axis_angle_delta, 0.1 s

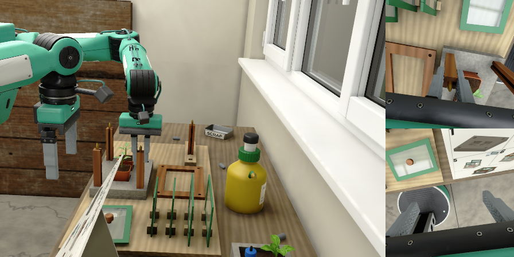R 441 -374 243, 0 0 -100, -1 -100 0, 110. L 567 -95 136, 0 0 -100, -100 1 0, 19. Base. Camera 668 -1088 567, 4 95 -32, 100 -2 6

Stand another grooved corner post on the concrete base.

right position: 2.6 1.5 2.6; rotation: 0.01 0.00 -1.00 10.6; gripper: 7.3
left position: 0.0 0.0 -0.1; rotation: 0.86 0.49 -0.16 0.1; gripper: 3.6
base: 0.0 0.0 0.0
